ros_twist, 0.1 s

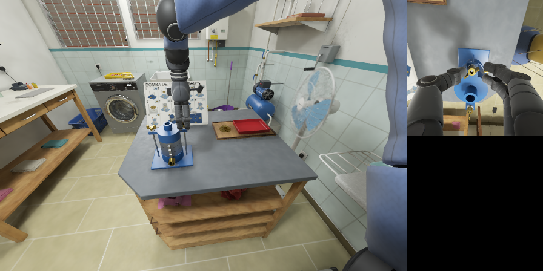R 657 -38 209, 0 0 -100, -100 7 0, 34, tips 0 -29 176, 15 27 178, -15 27 178. Base. Head -12 36. Camera 142 -21 507, 80 -16 -58, -20 -98 0

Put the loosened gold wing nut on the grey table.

twist: {linear: {x: -0.038, y: 0.077, z: -0.007}, angular: {x: 0.00, y: 0.00, z: 0.00}}
gripper: {position: 0.034}
thumb: {thumb_x: 0.000, thumb_y: 0.000, thumb_z: 0.000}
index: {index_x: 0.000, index_y: 0.000, index_z: 0.000}
middle: {middle_x: 0.000, middle_y: 0.000, middle_z: 0.000}
cmd_vel: {linear: {x: 0.000, y: 0.000}, angular: {z: 0.00}}
head: {pan: 0.00, tilt: 0.00}
